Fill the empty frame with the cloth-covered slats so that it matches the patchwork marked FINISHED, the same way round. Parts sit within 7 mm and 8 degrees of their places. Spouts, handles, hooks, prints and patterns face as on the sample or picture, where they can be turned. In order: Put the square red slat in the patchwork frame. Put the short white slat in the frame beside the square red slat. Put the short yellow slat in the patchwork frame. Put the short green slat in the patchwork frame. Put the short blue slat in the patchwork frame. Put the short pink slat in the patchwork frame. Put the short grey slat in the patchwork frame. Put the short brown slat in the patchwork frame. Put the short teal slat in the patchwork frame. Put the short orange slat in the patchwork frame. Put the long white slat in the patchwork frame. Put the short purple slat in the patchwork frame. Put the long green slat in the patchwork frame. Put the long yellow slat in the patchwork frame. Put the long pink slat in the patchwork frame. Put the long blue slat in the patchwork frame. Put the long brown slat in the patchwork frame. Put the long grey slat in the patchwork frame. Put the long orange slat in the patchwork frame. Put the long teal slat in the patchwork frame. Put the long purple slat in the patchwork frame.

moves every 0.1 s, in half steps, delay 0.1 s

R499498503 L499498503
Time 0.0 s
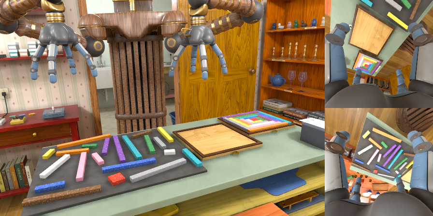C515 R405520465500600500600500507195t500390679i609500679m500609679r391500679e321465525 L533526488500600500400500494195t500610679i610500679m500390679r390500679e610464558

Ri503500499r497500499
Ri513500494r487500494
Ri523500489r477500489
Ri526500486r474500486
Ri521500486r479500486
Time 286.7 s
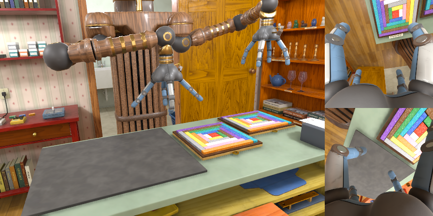C515 R499561488500600500517500401100t500440679i646500658m500560679r355500659e398504475 L631526559500600500441500420195t500610679i610500679m500390679r390500679e628469663

R472498487
R481498493498502501500
R489498498498502501500
hold
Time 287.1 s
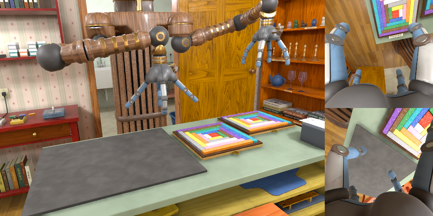C515 R494561485500600500513500401100t500440679i646500658m500560679r355500659e391505476 L631526559500600500441500420195t500610679i610500679m500390679r390500679e628469663

R496500501
hold
hold
hold
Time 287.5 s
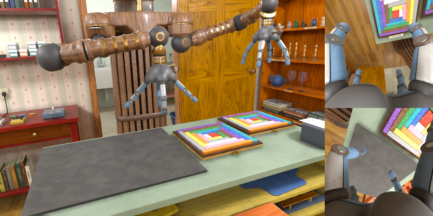C515 R494561485500600500513500401100t500440679i646500658m500560679r355500659e391505476 L631526559500600500441500420195t500610679i610500679m500390679r390500679e628469663

hold
hold
hold
hold
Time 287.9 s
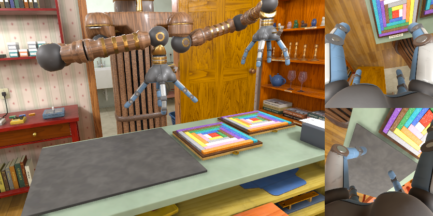C515 R494561485500600500513500401100t500440679i646500658m500560679r355500659e391505476 L631526559500600500441500420195t500610679i610500679m500390679r390500679e628469663

done
